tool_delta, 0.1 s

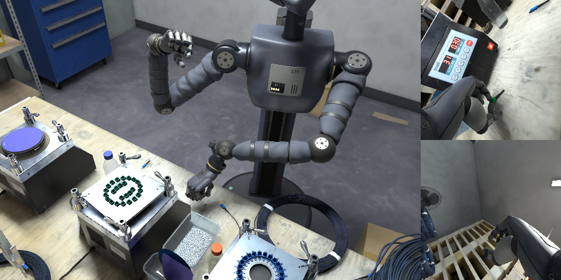R -68 486 913, 20 18 -96, 54 -84 -4, 10, tips 15 29 124, 15 64 125, 6 44 75, -10 40 66, -21 39 60. L -30 996 810, 7 97 -24, 95 1 32, 0, tips 18 -36 106, 19 -56 108, 7 -44 65, -10 -41 58, -21 -40 53. Camera 1024, 1 66 75, 100 -1 0

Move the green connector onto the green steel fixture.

R514491504499501481501i500500500m500499500r500500500l500500500 L502511467499512495500t500497499i500503499m500500500r500499500l500500500
